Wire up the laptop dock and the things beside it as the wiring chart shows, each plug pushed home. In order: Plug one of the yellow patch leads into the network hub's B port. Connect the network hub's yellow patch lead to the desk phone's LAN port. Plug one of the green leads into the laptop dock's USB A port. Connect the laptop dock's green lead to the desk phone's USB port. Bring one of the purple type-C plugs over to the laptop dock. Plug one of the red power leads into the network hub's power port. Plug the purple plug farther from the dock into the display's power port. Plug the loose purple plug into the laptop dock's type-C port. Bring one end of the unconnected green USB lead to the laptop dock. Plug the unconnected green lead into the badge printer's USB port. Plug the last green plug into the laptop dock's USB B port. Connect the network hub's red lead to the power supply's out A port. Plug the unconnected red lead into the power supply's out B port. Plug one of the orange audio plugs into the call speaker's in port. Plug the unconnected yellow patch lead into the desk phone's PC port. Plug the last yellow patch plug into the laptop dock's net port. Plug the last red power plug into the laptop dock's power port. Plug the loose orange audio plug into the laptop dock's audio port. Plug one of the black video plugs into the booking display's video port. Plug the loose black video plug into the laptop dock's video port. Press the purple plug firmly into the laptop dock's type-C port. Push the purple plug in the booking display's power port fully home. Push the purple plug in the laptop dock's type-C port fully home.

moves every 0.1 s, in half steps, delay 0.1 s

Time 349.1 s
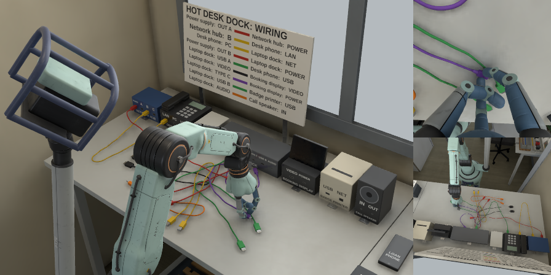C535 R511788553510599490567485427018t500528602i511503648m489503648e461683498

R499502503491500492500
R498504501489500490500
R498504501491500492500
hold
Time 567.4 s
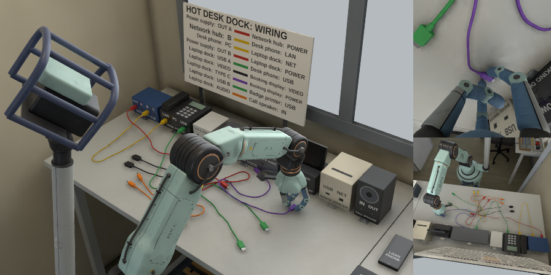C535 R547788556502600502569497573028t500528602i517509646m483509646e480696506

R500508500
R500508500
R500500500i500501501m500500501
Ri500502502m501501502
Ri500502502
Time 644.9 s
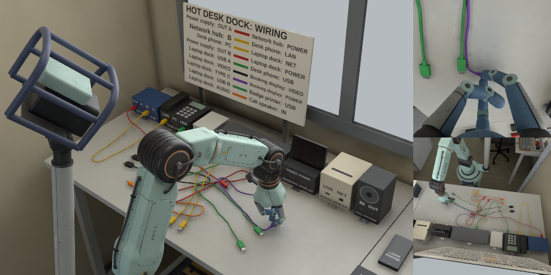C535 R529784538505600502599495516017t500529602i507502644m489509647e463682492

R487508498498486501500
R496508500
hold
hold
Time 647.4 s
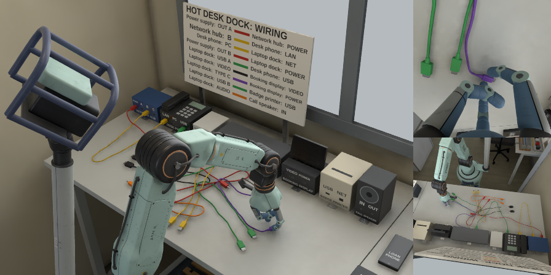C535 R526787538505600501596495527032t500528602i519509644m483513647e463682492

hold
hold
hold
hold
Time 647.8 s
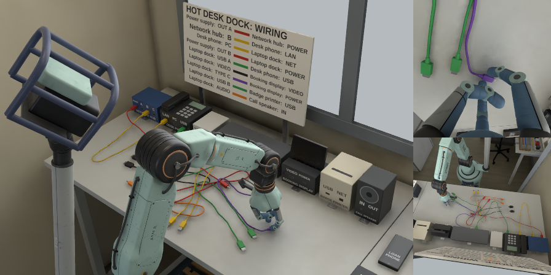C535 R526787538505600501596495527029t500529602i517510646m484510647e463682492

hold
hold
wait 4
R502500499500498500500
R503502498500496500500
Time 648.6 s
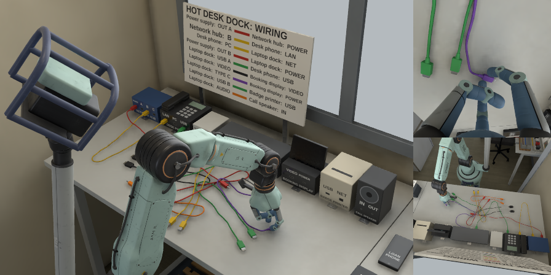C535 R527787538505600501596495527029t500529602i517509646m484510647e463682492

R507502496500494500500
R507502496498494501500
R507502496499494503500
R507504496499494503500
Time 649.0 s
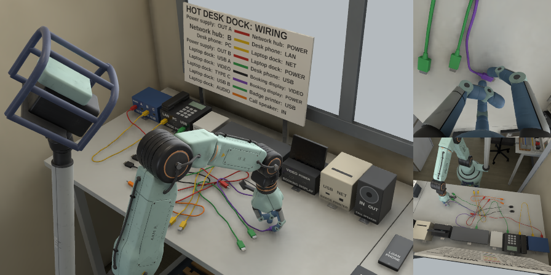C535 R528787537504600501595496531029t500528602i517509646m484510647e464682492

R505504497500496500500
R504504500500498500500
hold
R500504500
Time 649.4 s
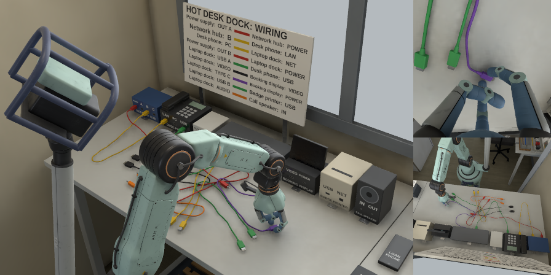C535 R529788537503600501594497534029t500529602i517509646m484510647e465683493

R498504501
R500504500
R500504500
R500504500
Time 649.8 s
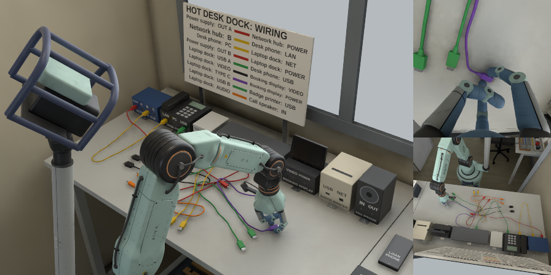C535 R529789537503600501594497534029t500528602i517509646m484510647e465683493

R500500500m500499499
Rm499499499
hold
hold
hold
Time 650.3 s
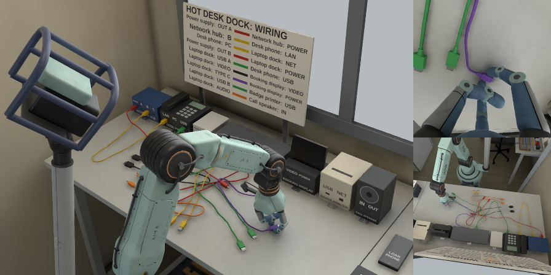C535 R529789537503600501594497534029t500529602i517509646m483509646e465683493

hold
hold
R499500498
hold
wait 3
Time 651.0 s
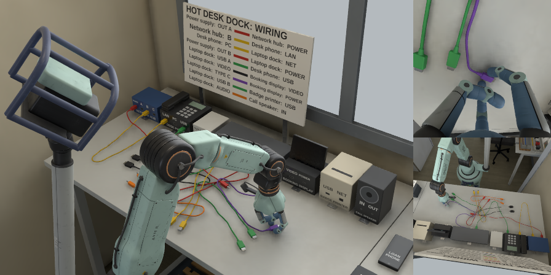C535 R529789536503600501594497534029t500528602i517509646m483509646e465683493

Ri493496500m505498500
hold
Ri494497500
Ri496498500m503499500
Ri495498499m505498500
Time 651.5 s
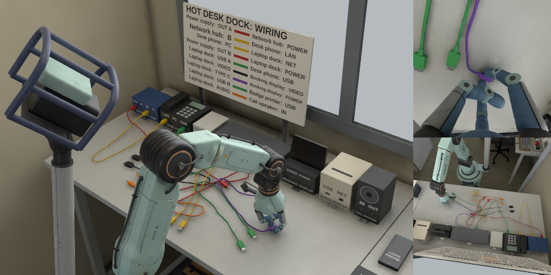C535 R529789536503600501594497534023t500529602i512507647m486507646e465683493

Ri493498499m507498500
Ri491497497m509498499
Ri490497496m510498497
Ri488498494m511498495
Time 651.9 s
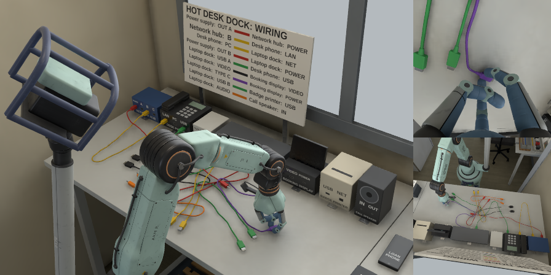C535 R529788536503600501594497534021t500528602i512506648m487507648e465683493

Ri487498492m511498493
hold
hold
hold
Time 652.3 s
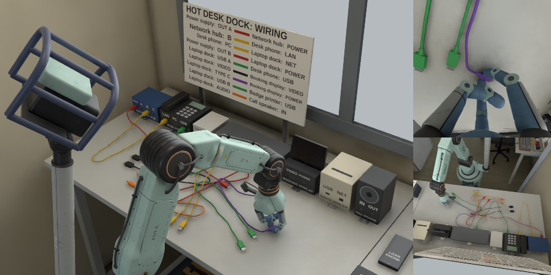C535 R529789536503600501594497534020t500528602i511505646m487506647e465683493

R500498500
R500492500
R500484500
R497480499
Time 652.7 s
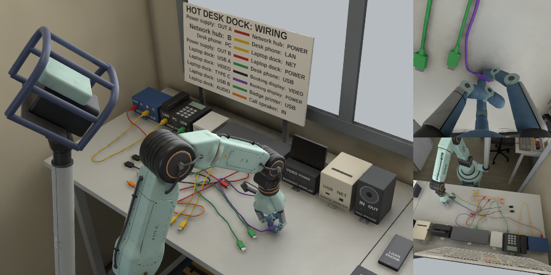C535 R529788536503600501594497534020t500529602i511505646m487506647e465683493

R492476498500502500500
R485476495500506500500
R480484493500512500500
R474492492500516500500
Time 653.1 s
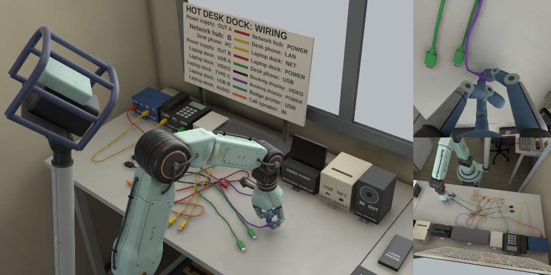C535 R527783536503600501595497531020t500528602i511505646m487506647e462681491

R473498490500518500500
R473502490500518500500
R477506492500514500500
R481510495
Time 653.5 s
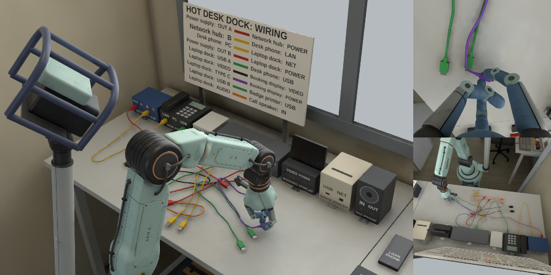C535 R521783534504600501598496519020t500529602i510505646m487506647e458679488

R489508497500502500500
R495506499
R497504499
hold
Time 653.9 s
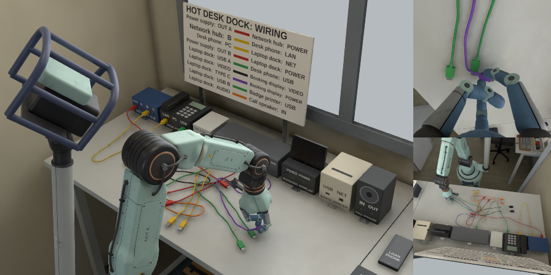C535 R518784533504600501599496516020t500528602i510505646m487506647e456679487

hold
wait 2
R500502500498500501500
R499502503497500502500
R500504504490500503500
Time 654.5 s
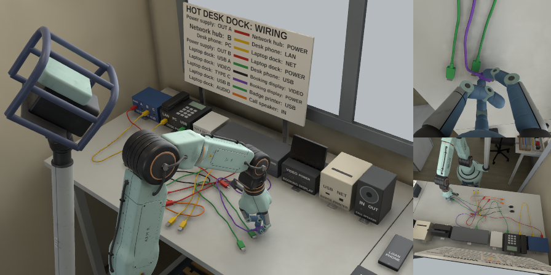C535 R518785533503600500599497516020t500529602i510505646m487506647e457679487

R500504504486500504500
R500506504482500506500
R499506503481500507500
R499506503482500506500
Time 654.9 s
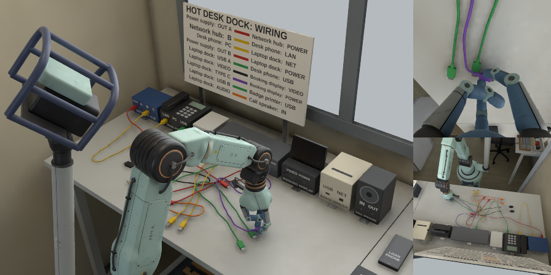C535 R518786534499599489599502516020t500528602i510505646m487506647e460681491

R500504504486500504500
R501504502
R500504500
hold
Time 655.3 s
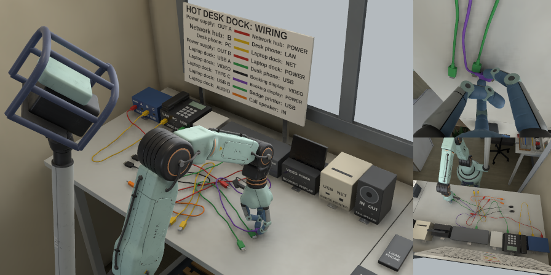C535 R518787534497598481599506515020t500528602i510505646m487506647e464683495

hold
hold
Ri510506500m494503500
Ri511506498m491505499
Ri511506498m489506500
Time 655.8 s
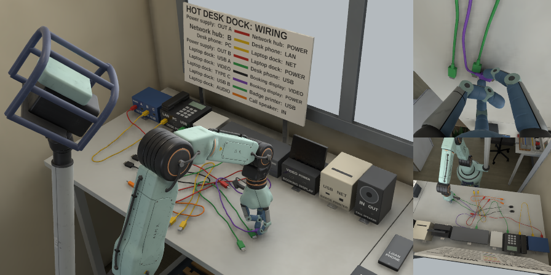C535 R518787534497598481599506515022t500529602i512506645m486507647e464683495

Ri506503500m496503500
Ri499500502m503499501
Ri496499503
Rm504498500
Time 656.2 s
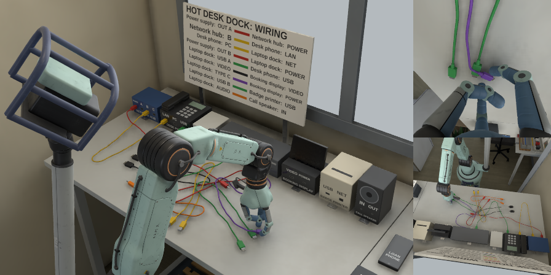C535 R518787534497598481599506515035t500528602i521511645m479511646e464683495

hold
Ri498499500m502500500
hold
hold
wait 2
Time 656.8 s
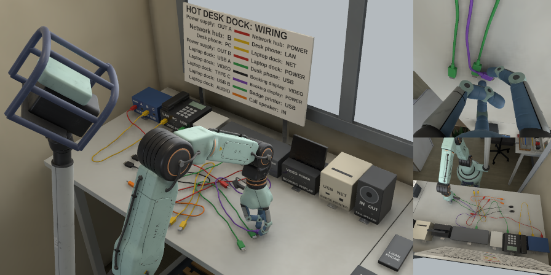C535 R518787534497598481599506515028t500529602i517509647m484510647e464683495

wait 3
R500502500500502500500
R499502498504502500500
R498504497513504495500
R499504494522506490500
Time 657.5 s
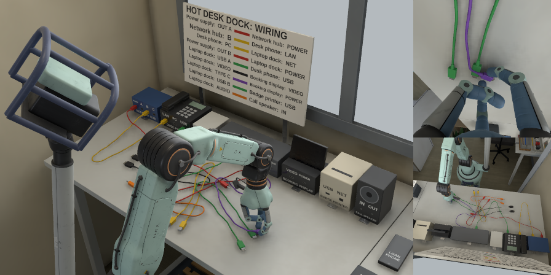C535 R518787534497598482599506515028t500528602i517509647m484510647e464683495

R499504494524504490500
R498504497521504492500
R499504498513504495500
hold
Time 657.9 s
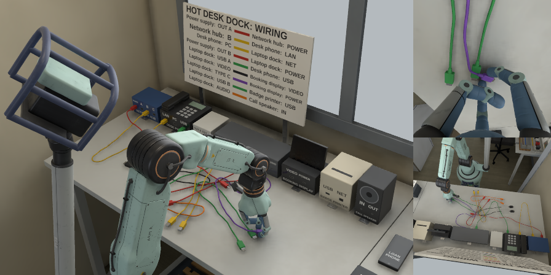C535 R518788533503600498599497511028t500529602i517509647m484510647e458680489

hold
R500500500
hold
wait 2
R503502501500504500500
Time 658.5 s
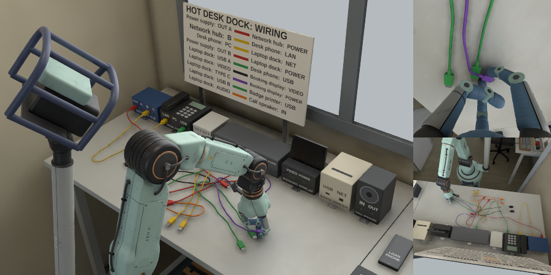C535 R518789533504600500599496510028t500529602i517509647m484510647e457679488

R503502501500508500500
R501500502500506500500
R500500500
hold
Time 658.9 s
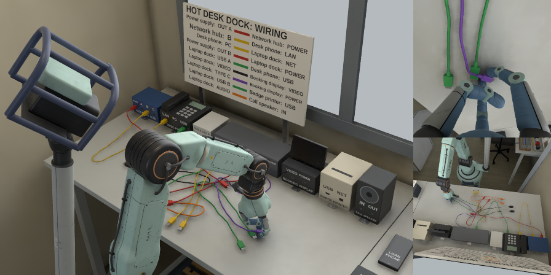C535 R518789533505600500600496506028t500528602i517509647m484510647e458679488

hold
Ri492496500m506496500
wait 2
Ri493496498m506497498
Ri490495497m509497497
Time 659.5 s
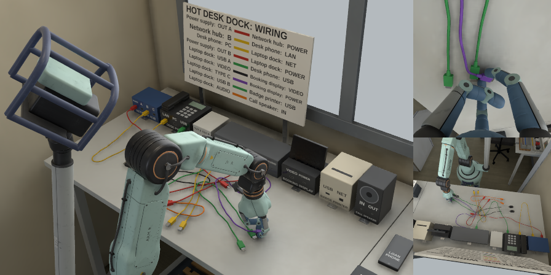C535 R518789533505600500600495507022t500528602i512507648m486507648e458679488

Ri487495496m512497496
Ri485495494m515497494
Ri483496492m517497492
Ri482498490m520498490
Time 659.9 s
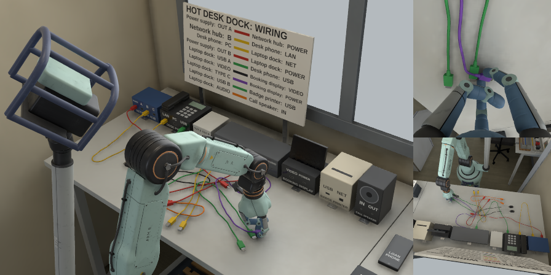C535 R518789533505600500600495506020t500528602i511504648m487505648e458679488

hold
hold
hold
R500496500
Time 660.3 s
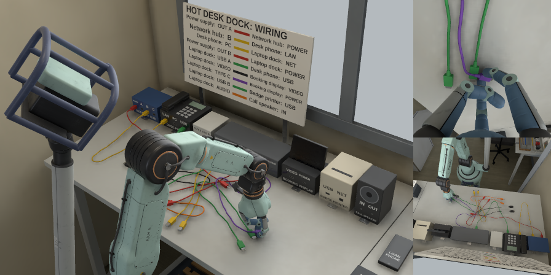C535 R518789533505600500600495506019t500528602i511503647m488505648e458679488

R500490500i496503498m504501498
R501486502i494504497m506501497
R500486500i492504496m508501496
R500492500i489503495m511500495
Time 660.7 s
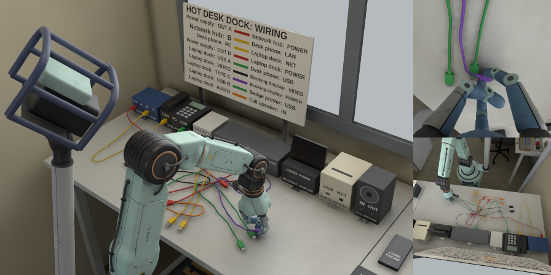C535 R518787533505600500600495507021t500529602i512506647m487507648e457679488

R500496500i486500495m514498494
Ri484496494m516496493
R500500500
hold
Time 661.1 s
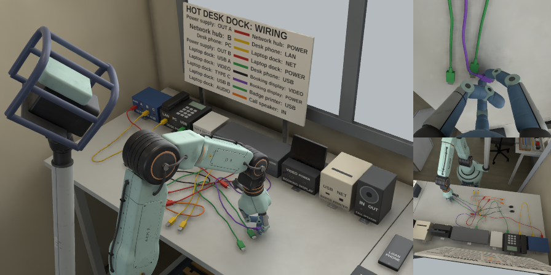C535 R518786533504600500600496507022t500528602i511508648m487508647e457679487

hold
R501496502
R504490502
R511484510
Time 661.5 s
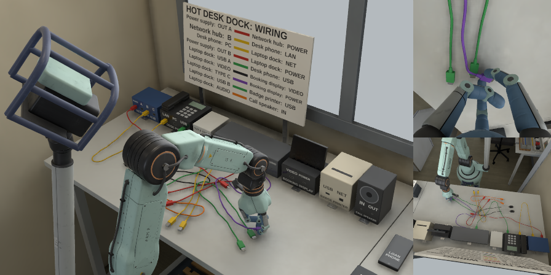C535 R518785533504600500600496507021t500529602i511507648m487507647e457679487

R518480519
R526484529501496497500
R535488535501488497500
R536492537501480495500
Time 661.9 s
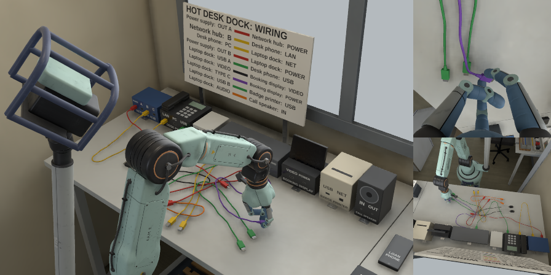C535 R522782537505600500600495508021t500528602i511507648m487507647e459680489

R536496537503472494500
R535496535502464492500
R533498532504462491500
R532500530505462493500
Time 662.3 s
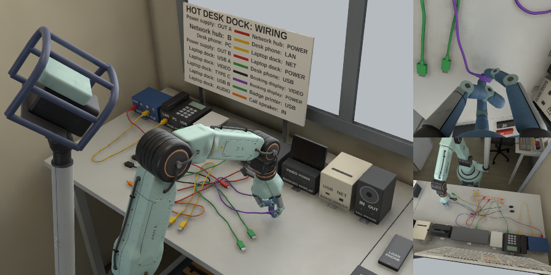C535 R530780546509600503595490528021t500528602i511507648m487507647e464683493

R532500530505462493500
R533500532507460492500
R533502532507460492500
R533502532508462493500
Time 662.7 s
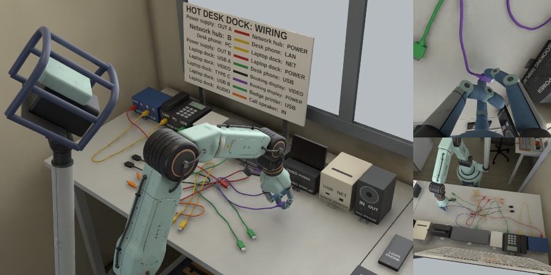C535 R538780553513599510582484555021t500529602i511507648m487507647e467685496

R534504534506464494500
R536504537506472494500
R536504542505478497500i496497498m505498499
R533504541503488498500i494496496m507498498
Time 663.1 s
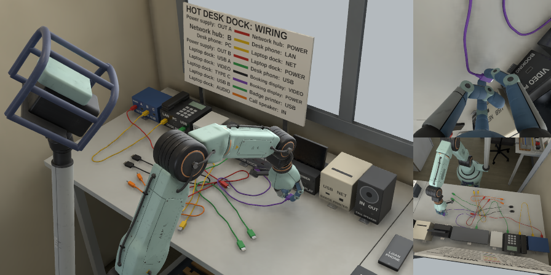C535 R545781561514597518564478573021t500528602i511507648m487507647e473689500

R531506537i492495495m510497497
R525504532i489496494m513497495
R520502526i487498493m515498493
R515502517i484501493m516498491
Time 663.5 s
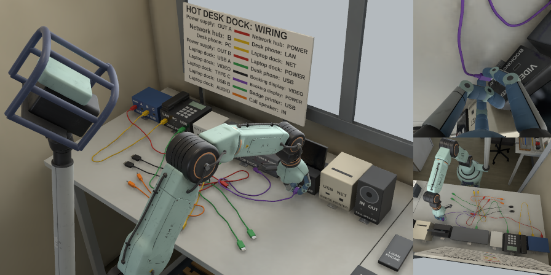C535 R552782569513597520560476576020t500529602i512503647m488505648e479695505

R508500509
hold
Ri495504500m504501499
Ri493505500m506501499
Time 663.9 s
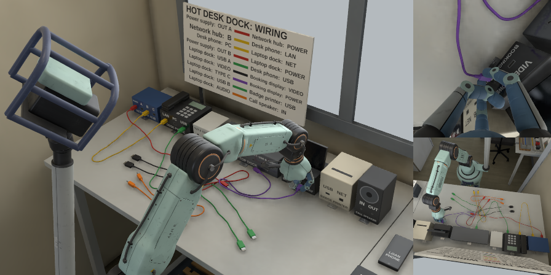C535 R554782571513597520560476576019t500528602i511503646m488506647e481697507

Ri491506499m508500498
Ri488503497m511499496
Ri486498494m514497494
Ri484493491m517495491
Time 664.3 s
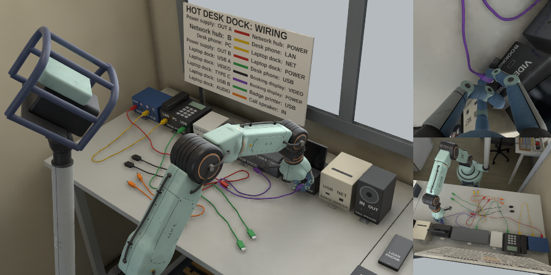C535 R554782571514597520560476576023t500529602i511510649m486508648e481697507

hold
hold
Ri496496497m505500499
Ri494495495m507501498
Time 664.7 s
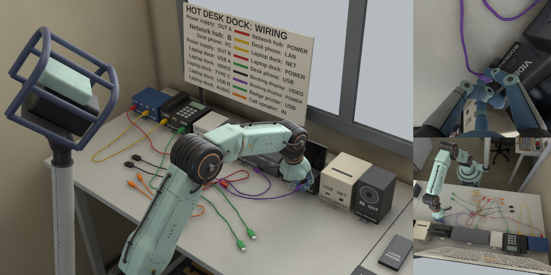C535 R554782571514597520560476576020t500529602i511506648m487505647e481697507

R501502502498498501500i492495494m510502497
Ri489497494m513501496
R500502504497494499500i486500494m514500494
R501500506497492499500i484503495m516498493
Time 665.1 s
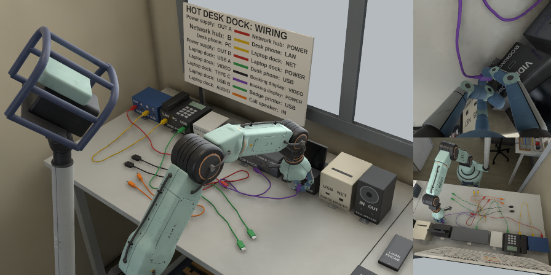C535 R554782571513597519560477577020t500528602i511502646m488508648e481697507

hold
R501502502500498500500
Ri495503499m503494497
Ri493503499m504490496
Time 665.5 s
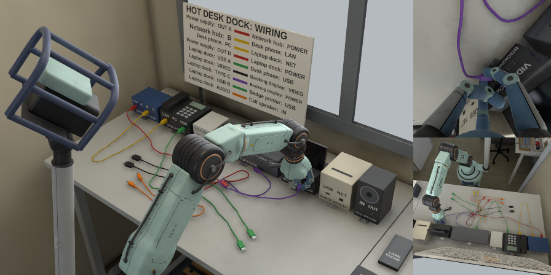C535 R554782572513597519557477579021t500529602i511504647m488510648e482698508

Ri490504498m506488494
Ri488502496m510491493
Ri487499494m514497493
Ri488494493m516506495
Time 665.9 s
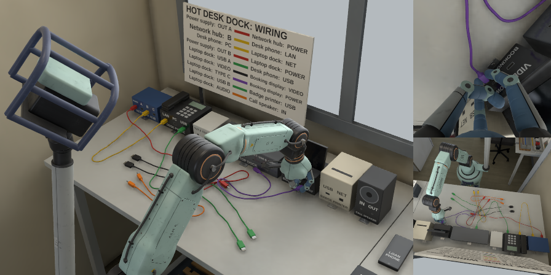C535 R554782572513597519556477579020t500528602i509510648m487498645e482698508

hold
Ri502490498m499514505
Ri502483496m496523507
Ri499478493m494528507
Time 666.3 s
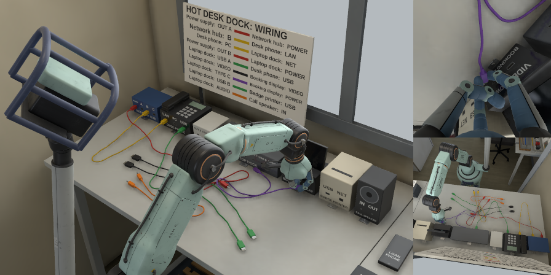C535 R554782572513597519556477579019t500529602i510512649m491498644e482698508

Ri492482490m499525502
Ri494497497m501502499
Ri498510503m504484496
Ri501513505m504481495
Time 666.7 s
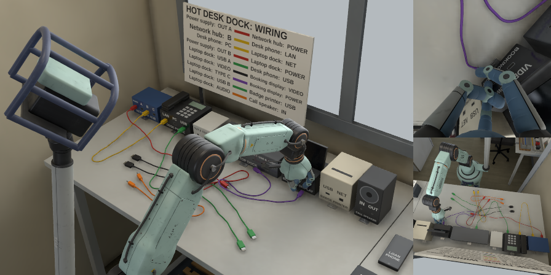C535 R554782572513597519557477579028t500529602i507490641m488523650e482698508

Ri502510504
hold
R499498498
R493494492
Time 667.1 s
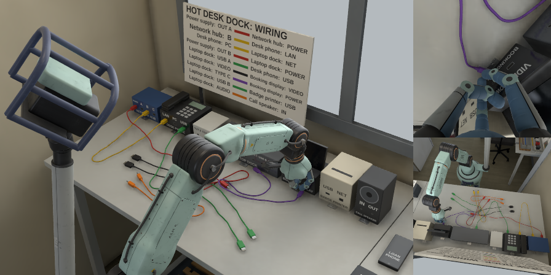C535 R554782572513597519556477579015t500528602i508504646m491504645e482698508

R486490485
R484484481
R488478484
R495486491
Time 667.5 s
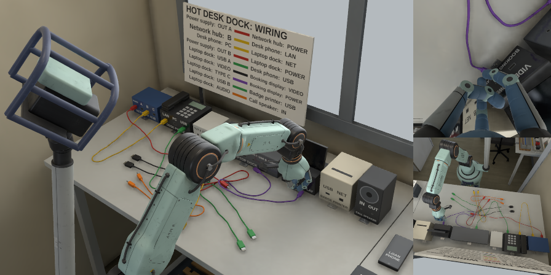C535 R552780570513597519556477579015t500529602i508504646m491504645e479695506

hold
hold
Ri508505500m493504500
Rm492505501
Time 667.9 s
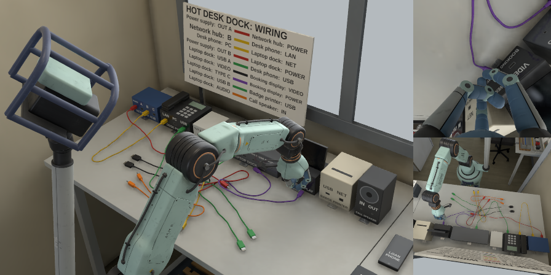C535 R551778568513597519556477579015t500528602i508504646m491504645e478694505

hold
hold
Rm499502501
hold
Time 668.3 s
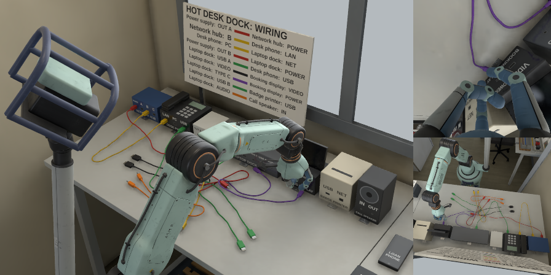C535 R551778568513597519556477579028t500529602i516509646m484509646e478694505

hold
hold
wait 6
R501502502
R502506503498500501500
